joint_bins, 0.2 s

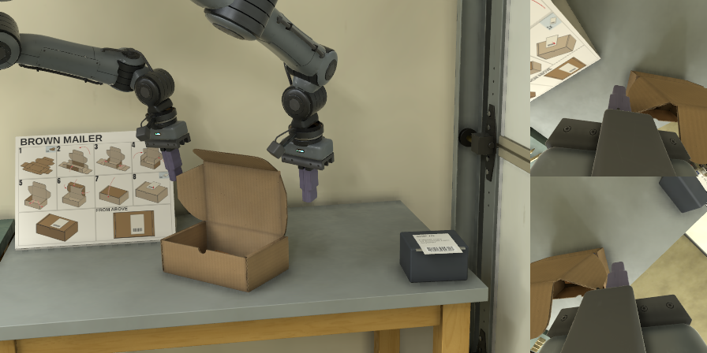R joints 54 30 -75 46 -55 -15 92, 595 -306 1004, 17 8 -98, 6 -100 -7, 0. L joints 39 3 -42 47 -47 -56 84, 575 51 1003, 17 -6 -98, 6 -100 7, 0. Torso joints 734. Base. Camera -722 -1225 1471, 76 60 -26, 61 -79 -3

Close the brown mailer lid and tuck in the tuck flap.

128 125 129 131 127 124 132 1 129 125 128 126 129 127 128 0 128 128 128 128
